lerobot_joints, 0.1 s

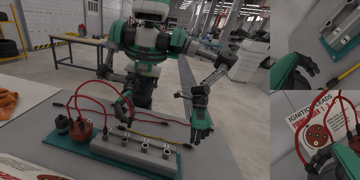R joints 37 7 -53 95 157 64 -52, 593 81 162, 61 64 -47, 72 -69 -1, 12, tips 16 34 124, 24 62 125, 5 60 125, -10 43 56, -22 42 51. L joints 63 78 -78 110 42 -52 48, 498 370 74, 0 16 -99, -100 -2 0, 32, tips 15 -23 124, 24 -70 125, 7 -71 125, -10 -40 66, -22 -39 60. Torso joints 285. Base. Camera 989 176 523, -86 -19 -48, -28 95 11
{"right_j1.pos": 36.7, "right_j2.pos": 7.3, "right_j3.pos": -52.5, "right_j4.pos": 94.5, "right_j5.pos": 157.3, "right_j6.pos": 63.6, "right_j7.pos": -51.9, "right_grip.pos": 12, "right_thumb_x.pos": 15.8, "right_thumb_y.pos": 34.1, "right_thumb_z.pos": 124.1, "right_index_x.pos": 24.0, "right_index_y.pos": 61.6, "right_index_z.pos": 125.4, "right_middle_x.pos": 4.9, "right_middle_y.pos": 59.9, "right_middle_z.pos": 124.5, "right_ring_x.pos": -10.4, "right_ring_y.pos": 42.8, "right_ring_z.pos": 56.0, "right_little_x.pos": -21.9, "right_little_y.pos": 41.8, "right_little_z.pos": 50.8, "left_j1.pos": 63.4, "left_j2.pos": 77.6, "left_j3.pos": -78.3, "left_j4.pos": 110.1, "left_j5.pos": 42.1, "left_j6.pos": -52.0, "left_j7.pos": 48.1, "left_grip.pos": 33, "left_thumb_x.pos": 15.1, "left_thumb_y.pos": -23.4, "left_thumb_z.pos": 124.4, "left_index_x.pos": 24.0, "left_index_y.pos": -69.9, "left_index_z.pos": 125.2, "left_middle_x.pos": 6.7, "left_middle_y.pos": -70.5, "left_middle_z.pos": 125.3, "left_ring_x.pos": -9.9, "left_ring_y.pos": -39.9, "left_ring_z.pos": 65.9, "left_little_x.pos": -21.7, "left_little_y.pos": -38.7, "left_little_z.pos": 59.7, "t1.pos": 284.9, "forward.pos": 0.0, "left.pos": 0.0, "turn_left.pos": 0.0}

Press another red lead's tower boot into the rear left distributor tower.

{"right_j1.pos": 38.6, "right_j2.pos": 5.8, "right_j3.pos": -50.9, "right_j4.pos": 90.6, "right_j5.pos": 159.7, "right_j6.pos": 64.5, "right_j7.pos": -55.4, "right_grip.pos": 0, "right_thumb_x.pos": 17.8, "right_thumb_y.pos": 62.1, "right_thumb_z.pos": 112.1, "right_index_x.pos": 21.0, "right_index_y.pos": 46.1, "right_index_z.pos": 119.3, "right_middle_x.pos": 5.0, "right_middle_y.pos": 48.5, "right_middle_z.pos": 119.4, "right_ring_x.pos": -10.1, "right_ring_y.pos": 42.5, "right_ring_z.pos": 56.0, "right_little_x.pos": -21.2, "right_little_y.pos": 41.0, "right_little_z.pos": 51.6, "left_j1.pos": 63.4, "left_j2.pos": 77.6, "left_j3.pos": -78.3, "left_j4.pos": 110.1, "left_j5.pos": 42.1, "left_j6.pos": -52.0, "left_j7.pos": 48.1, "left_grip.pos": 33, "left_thumb_x.pos": 15.3, "left_thumb_y.pos": -23.8, "left_thumb_z.pos": 124.3, "left_index_x.pos": 24.0, "left_index_y.pos": -69.9, "left_index_z.pos": 125.2, "left_middle_x.pos": 6.7, "left_middle_y.pos": -70.6, "left_middle_z.pos": 125.3, "left_ring_x.pos": -9.9, "left_ring_y.pos": -39.9, "left_ring_z.pos": 65.8, "left_little_x.pos": -21.5, "left_little_y.pos": -38.6, "left_little_z.pos": 59.7, "t1.pos": 284.8, "forward.pos": 0.0, "left.pos": 0.0, "turn_left.pos": 0.0}
